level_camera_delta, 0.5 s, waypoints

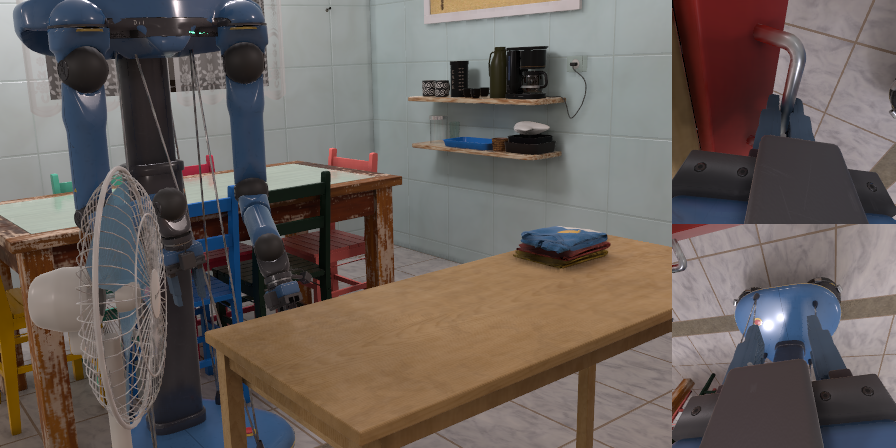R -362 521 1607, 10 99 6, -81 12 -57, 48. L -129 653 1680, 26 90 -36, -52 45 73, 12. Base. Camera 1348, -1 22 98, 100 4 0

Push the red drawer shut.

R501500499500500500500 L512499481496501498488 B500500500
